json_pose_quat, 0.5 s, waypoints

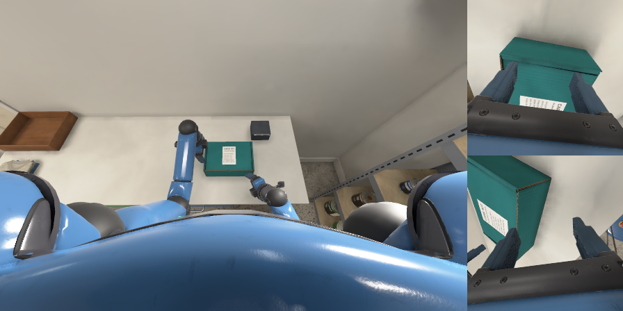R 328 -92 129, 51 30 -81, -70 -40 -59, 82. L 487 163 149, 0 -11 -99, 100 0 0, 82. Base. Head 0 63. Camera 94 0 897, 46 0 -89, 0 -100 0
{"right": {"position": [0.328, -0.092, 0.129], "rotation": [0.270, -0.823, 0.475, -0.153], "gripper": 0.082}, "left": {"position": [0.487, 0.163, 0.149], "rotation": [0.038, 0.706, 0.706, -0.039], "gripper": 0.082}, "base": [0.000, 0.000, 0.000], "head": [0.000, 1.098]}

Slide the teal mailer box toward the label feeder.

{"right": {"position": [0.323, -0.127, 0.145], "rotation": [0.240, -0.833, 0.480, -0.136], "gripper": 0.090}, "left": {"position": [0.498, 0.200, 0.119], "rotation": [0.059, 0.705, 0.704, -0.056], "gripper": 0.090}}
